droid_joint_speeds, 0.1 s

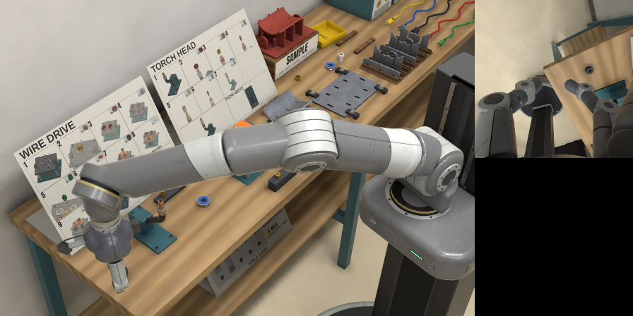R joints 6 54 -37 67 6 79 44, 676 -309 1033, -2 -5 -100, -31 -95 5, 36, tips 0 -31 176, 30 123 158, 0 28 178, -30 125 157. Torso joints 838. Base. Camera 1065 569 2221, -47 -57 -68, -77 64 0

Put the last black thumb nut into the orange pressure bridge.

[0.12, -0.01, 0.01, 0.03, 0.01, -0.03, -0.12, 0.76, 0.000, 0.000, 0.000, 0.000, 0.000, 0.000, 0.000, 0.000, 0.000, 0.000, 0.000, 0.000, 0.000, 0.000, 0.000, 0.00]
